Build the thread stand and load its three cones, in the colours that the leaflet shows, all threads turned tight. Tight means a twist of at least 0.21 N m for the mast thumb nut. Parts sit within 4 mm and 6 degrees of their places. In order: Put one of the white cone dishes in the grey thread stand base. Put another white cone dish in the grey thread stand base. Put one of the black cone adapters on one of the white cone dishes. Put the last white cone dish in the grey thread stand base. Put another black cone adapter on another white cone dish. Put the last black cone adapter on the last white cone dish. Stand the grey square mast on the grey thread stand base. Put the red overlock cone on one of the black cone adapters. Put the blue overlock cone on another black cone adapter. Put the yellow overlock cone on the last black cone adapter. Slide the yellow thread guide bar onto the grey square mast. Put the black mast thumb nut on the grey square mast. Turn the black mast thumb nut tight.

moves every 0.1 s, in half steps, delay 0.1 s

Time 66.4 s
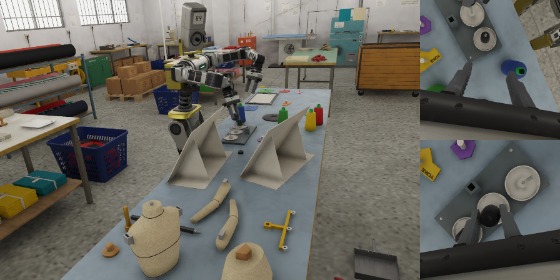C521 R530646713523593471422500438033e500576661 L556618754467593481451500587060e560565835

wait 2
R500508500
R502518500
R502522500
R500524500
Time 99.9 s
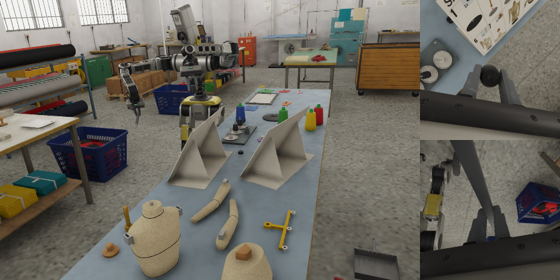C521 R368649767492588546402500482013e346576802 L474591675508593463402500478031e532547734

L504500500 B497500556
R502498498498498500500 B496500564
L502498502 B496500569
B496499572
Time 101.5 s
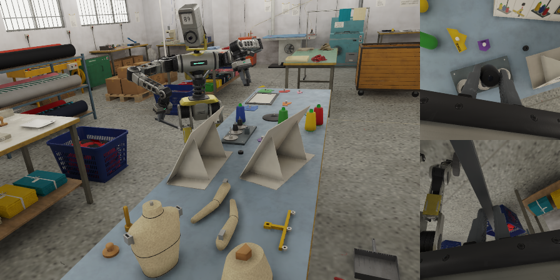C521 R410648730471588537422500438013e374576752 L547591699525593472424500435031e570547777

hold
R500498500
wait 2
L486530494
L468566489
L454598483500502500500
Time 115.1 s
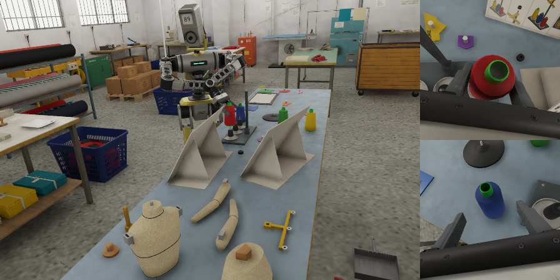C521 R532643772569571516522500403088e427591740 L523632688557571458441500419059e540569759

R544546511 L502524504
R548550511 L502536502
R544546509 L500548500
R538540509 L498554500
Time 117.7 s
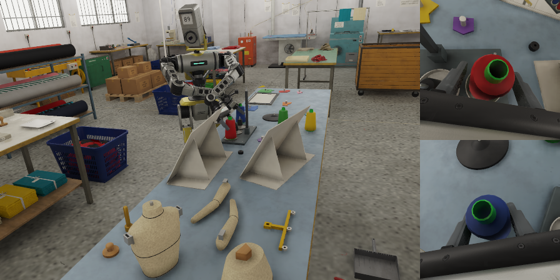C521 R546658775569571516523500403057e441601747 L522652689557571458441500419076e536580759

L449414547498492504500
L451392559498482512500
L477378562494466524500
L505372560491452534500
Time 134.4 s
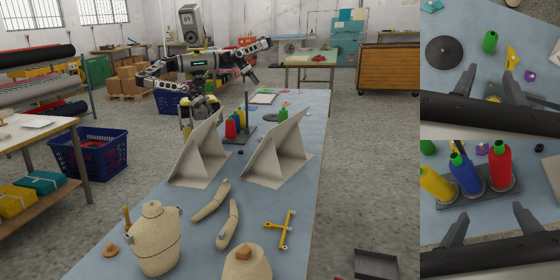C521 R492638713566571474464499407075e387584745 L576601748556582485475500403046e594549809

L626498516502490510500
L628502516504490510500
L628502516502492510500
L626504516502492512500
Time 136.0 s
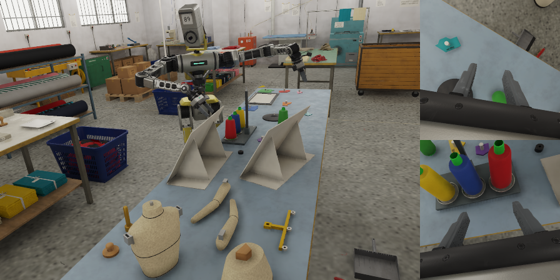C521 R491638713566571474464499407075e387584745 L647605757537593497492500400046e601562826

B500500481
R498500498 L498500498 B500500466
L498500496 B500500453
L498500496 B500500443
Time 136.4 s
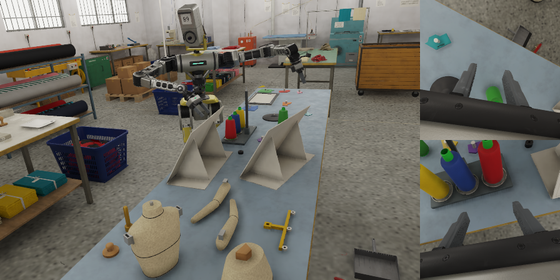C521 R480638712563571468455499411075e379584753 L639605741537593494483500401046e599562814

R498500500 L498500498 B500500435
B500500429
B500500426
B500500427
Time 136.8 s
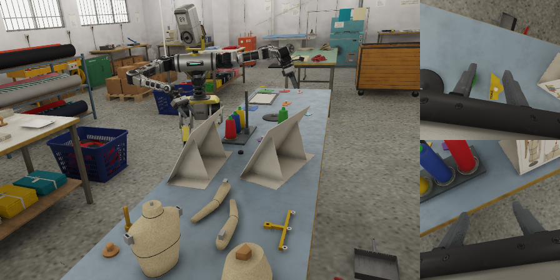C521 R454638713555571456438499422075e364584774 L615605708535593486463500407046e592561787

L500500500 B500500430
B500500436
B500500444
B500500455
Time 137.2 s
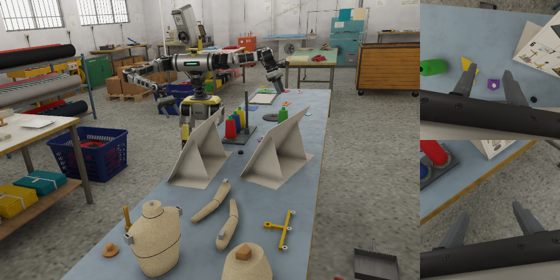C521 R430638718545571446424500436075e354584796 L587605682532593480445500416046e580561764

R502500500 L502500502 B500500467
B500500481
L504500502 B501500494
R502500500 B504500500
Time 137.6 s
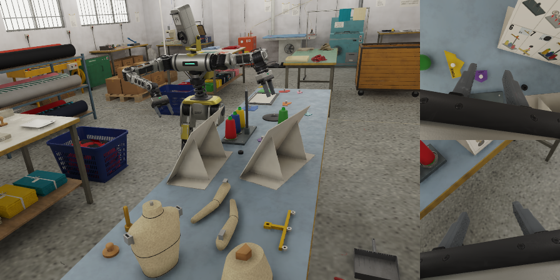C521 R423638721542571443419500441075e352584804 L577605674530593478440500420046e575562757

R502500498 B510500501
B516500500
B522500500
B528500500
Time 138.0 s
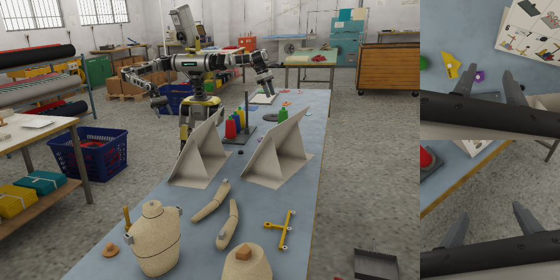C521 R421638715542571443420499441075e350584798 L576605669530593477440500420046e573562751

B533500500
B538500500
B543500500
B548500501
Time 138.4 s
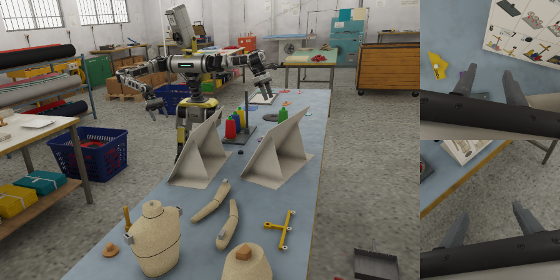C521 R415638700542571443420499441075e344584783 L570605654530593477440500420046e567562736

B552500501
B556500500
B559500500
B563500500
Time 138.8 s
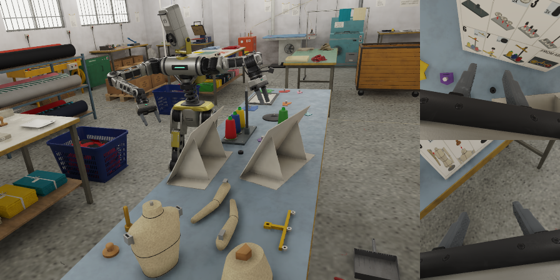C521 R406638677542571443420499441075e335584760 L561605632530593478440500420046e558562714

B566500501
B568500501
B570500501
B572500500
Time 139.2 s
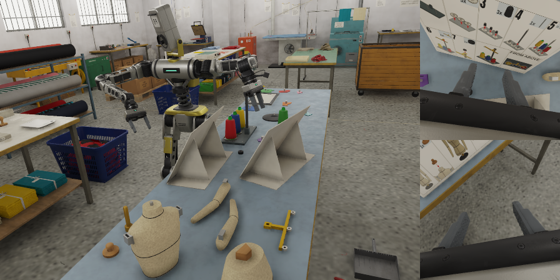C521 R395638650542571443420499440075e324584732 L550605604530593478440500420046e548562687

B573500500
B574500500
B574500501
B573500501
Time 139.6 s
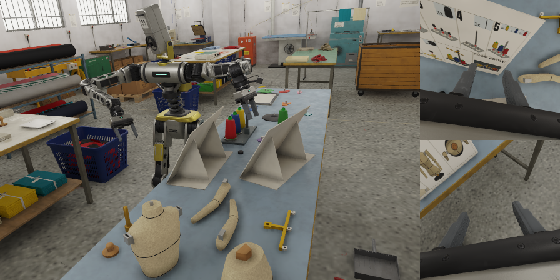C521 R383638620542571443420499440075e312584702 L538605574530593478440500420046e536562657

B572500501
B572500500
B570500500
B567500500
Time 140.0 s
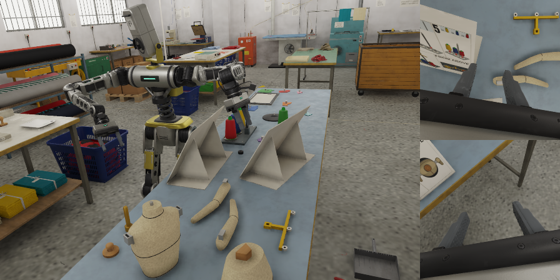C521 R372638590542571443420500440075e300584673 L527605545530593478440500420046e524562628

B564500501
B562500501
B559500500
B555500500
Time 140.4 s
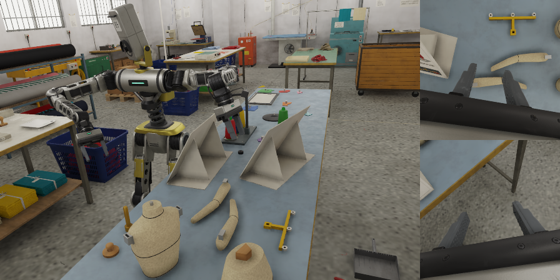C521 R362638565542571443420500440075e290584647 L517605520530593478441500420046e514562603

B550500500
B545500501
B541500500
B536500500
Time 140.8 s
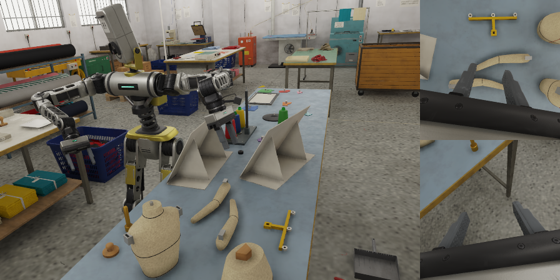C521 R355638546542571443420500440075e283584628 L510605501530593478441500420046e507562584

B530500500
B525500501
B520500500
B514500500
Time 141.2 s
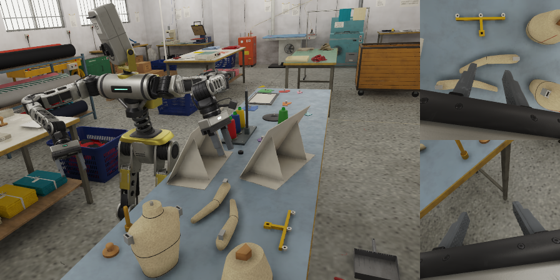C521 R351638535542571443420500440075e279584618 L506605491530593478441500419046e503562573

B507500500
B504500502
B512500510
B526501523
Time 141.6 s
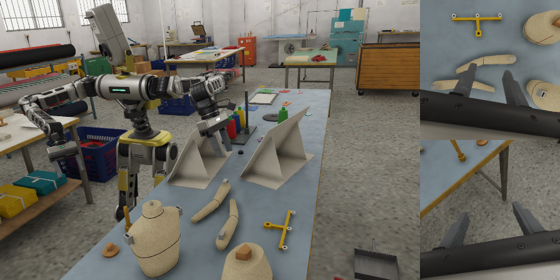C521 R351637532543571444421499439075e278584613 L507604489530593478442500419046e503562571

R500504496 L502504496 B541502536
R502504496 B552502545
B557502550
B557502551
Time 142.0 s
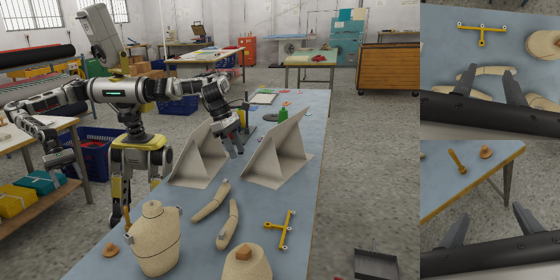C521 R360638507550571450429499429075e277584578 L520605485533593482452500412046e505562566

B552502546
B543502538
B529502527
B514501514
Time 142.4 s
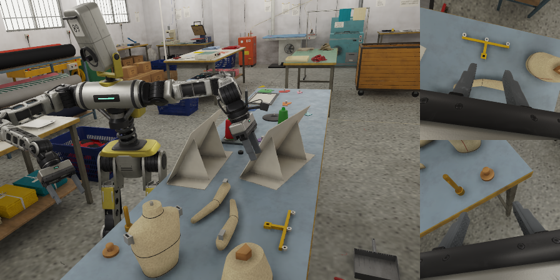C521 R371638485555571456438500422075e280584546 L532605482535593486463500407046e508562561

L498498502
hold
R498500500 L498498500
hold
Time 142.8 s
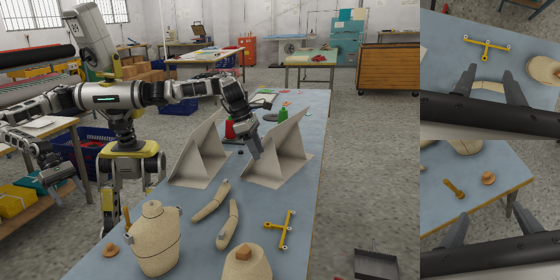C521 R372638485555571456438499421075e281584545 L533605482535593486464500407046e509562561

hold
hold
R500470500 L502530502
R500436500 L502564502
R502404500 L506596502
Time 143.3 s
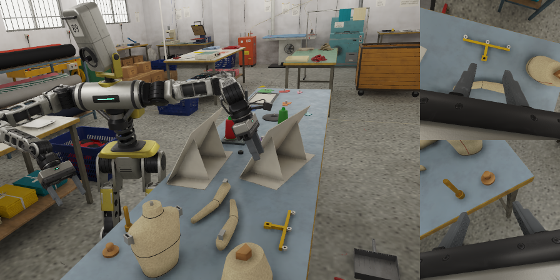C521 R371634485555571456438499421075e280581545 L533609482535593487464500407046e509564562

R500384500 L506616502
R500374500e496436502 L506626504
R500374500e500434502 L504626504
R502376500e500464500 L504624504e494530480
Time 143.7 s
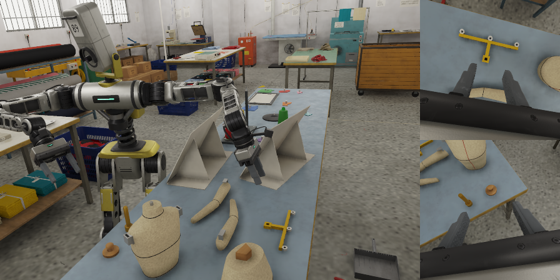C521 R371609485555571456438499421075e279568546 L534634483535593487464501407046e509569560

R502382498e508448500 L504618504
R500408498 L504596502
R502432500 L502564500
R500466500 L500532502e496518494
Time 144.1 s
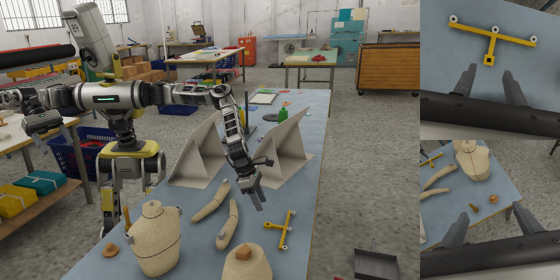C521 R372586485555571456438499421075e281559546 L535657483535593487464500407046e506575554

L500510500
R500500500
hold
hold
hold
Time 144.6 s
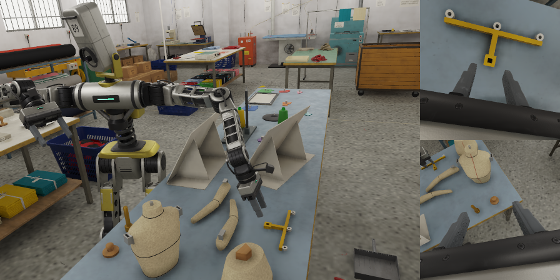C521 R372583485555571456439499421075e281559546 L535660483535593487464500407046e506576554

hold
L500500502
hold
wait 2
L512534496
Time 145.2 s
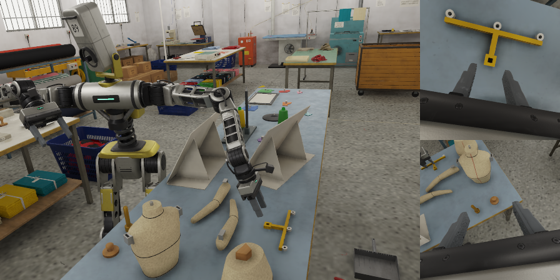C521 R372583485555571456438499421075e281559546 L535660484535593487464500407046e506576555

L524566492
L524568492
L518548494
L510524496
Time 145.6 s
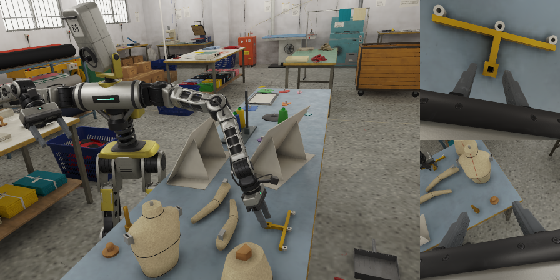C521 R372583485555571456438499421075e281559546 L540673482535593487464500407046e502583547

L504510498
hold
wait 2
L500500500500500500460
L500500500500500500460
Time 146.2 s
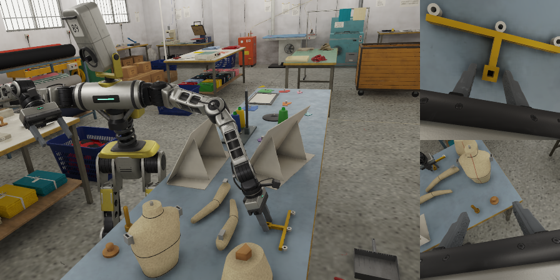C521 R372583485555571456438499421075e281559546 L540674482535593486464500407046e501584547

L500500500500500500460
L500500500500500500477
hold
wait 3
L494468502500496500500
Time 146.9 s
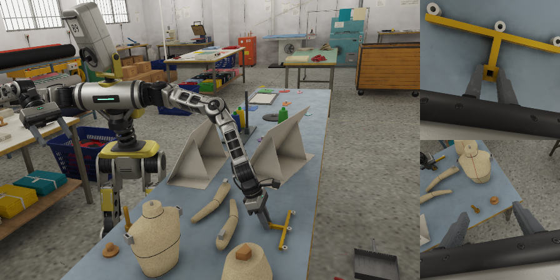C521 R372583485555571456438499421075e281559546 L540674482535593486464500407023e501584547

L484434506500488500500
L454414517500466500500
L422410525500442500500
L406408530500430500500
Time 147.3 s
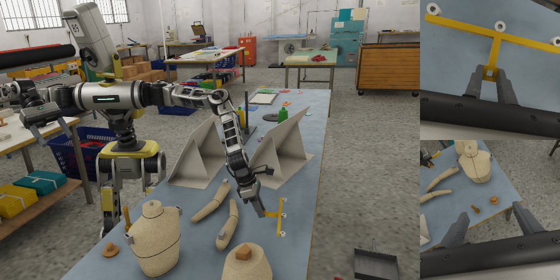C521 R372583485555571456438499421075e281559546 L531657485537593495487499401023e506575553

L401410534502426500500
L401410536502424500500
L399408534502426500500e490470484
L396408532502426500500
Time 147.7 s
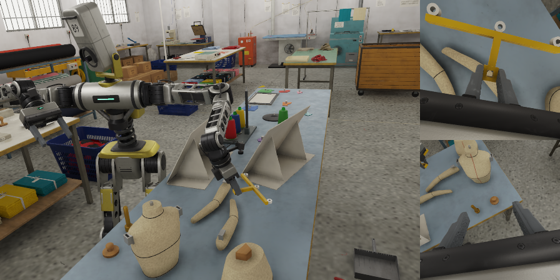C521 R372583485555571456438499421075e281559546 L509637492534593515541499409023e505569553

L394408532502426502500
L394410532502426502500
L394410532502426500500
L392408530502426500500e484468482
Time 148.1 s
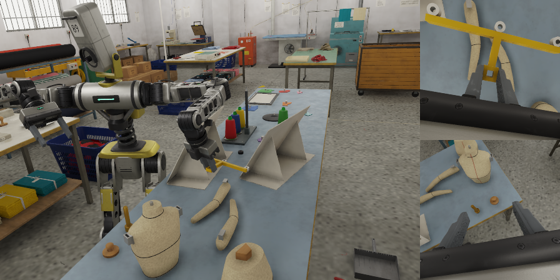C521 R372583485555571456438499421075e281559546 L487618499521593530583499444023e503564549

L392408530502426502500e482456484
L392408528502426502500e480448488
L392408528502426502500e480446494
L392408526502426502500e482450498
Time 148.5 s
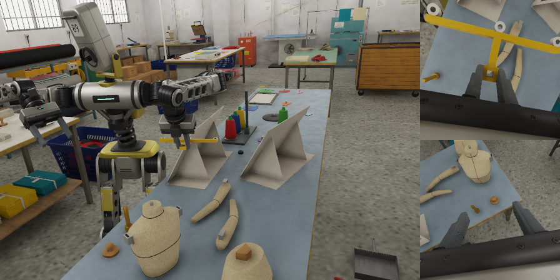C521 R372583485555571456438500421075e281559546 L464598505502593537600500496023e499553547

L396414524502430502500
L416430519502444502500
L440450513502460502500
L466474507500478502500
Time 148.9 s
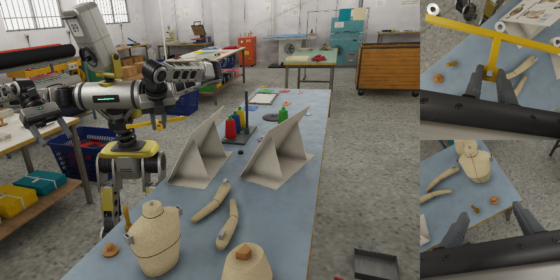C521 R372583485555571456438499421075e281559546 L447583509486593535593500537023e496546547

L488490502500492500500
L498498500
hold
B499500499
B499500489
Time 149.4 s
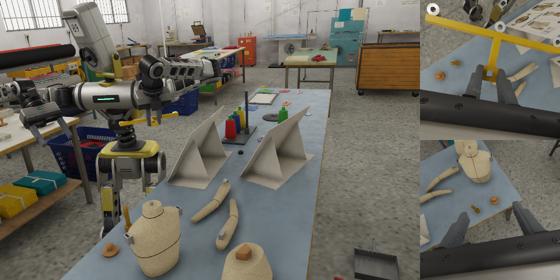C521 R372583485555571456438500421075e281559546 L445581510485593534592500540023e496546547

B500500473
R496500500 B500500456
L496500498 B500500444
B500500439
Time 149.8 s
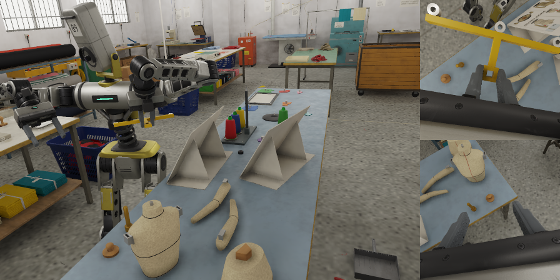C521 R360583487551571451431499427075e274559559 L436582504489593535595500531023e488546534

B500500443
B500500454
B500500470
B500500488
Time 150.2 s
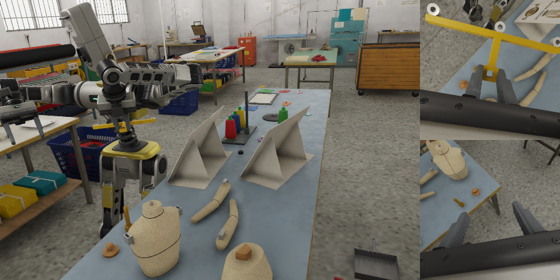C521 R341583493543571444421500439075e269559575 L418581498495593537599500516023e476546521

R504500498 L504500500 B496500499
B488500501
L502498502500500502500 B479500500
B472500500
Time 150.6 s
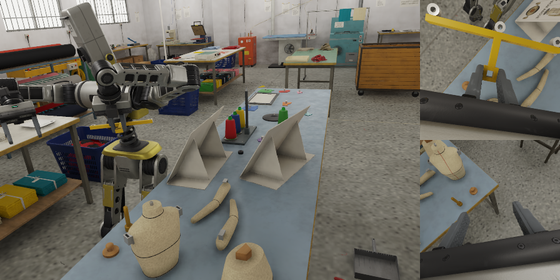C521 R341583495542571444420500440075e270559580 L419582500495593537599500515023e478546525

L500498504500500500500 B465500500
B458500500
L500500502 B451500499
R500498504 B446500499
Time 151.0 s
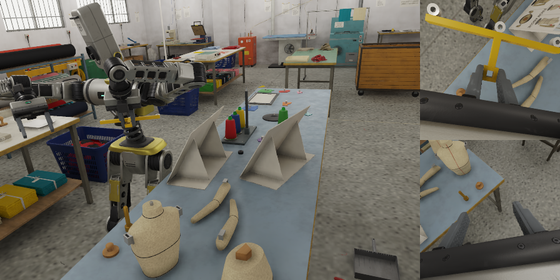C521 R347583511542571444420500440075e277559596 L425582516494593537599500515023e485546541

B441500500
B437500500
B434500500
B432500499
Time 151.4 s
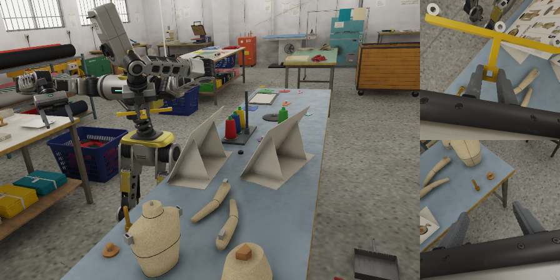C521 R357583536542571443420500440075e287559622 L434582540494593537599500515023e495546567

B430500499
B429500500
B429500500
B430500500
